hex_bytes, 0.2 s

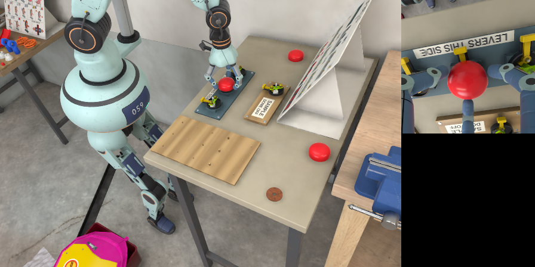R -20 703 898, 0 100 0, 95 0 30, 62, tips 0 -39 146, 34 20 147, -34 19 146. Base. Camera 744, -11 72 68, 99 16 0

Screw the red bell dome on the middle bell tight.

80080080080080080092E8008138007E57EC8008177F5801800800800
